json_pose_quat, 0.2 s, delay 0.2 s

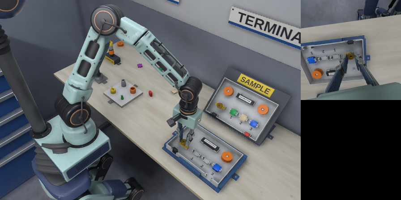R 322 -317 61, 1 0 -100, -14 99 0, 24. Base. Camera -221 -679 905, 50 52 -69, 71 -70 -1
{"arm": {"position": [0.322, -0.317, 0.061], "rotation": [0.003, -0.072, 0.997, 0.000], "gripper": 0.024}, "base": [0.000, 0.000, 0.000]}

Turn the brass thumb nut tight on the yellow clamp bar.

{"arm": {"position": [0.321, -0.316, 0.060], "rotation": [0.000, 0.171, 0.985, 0.002], "gripper": 0.039}}
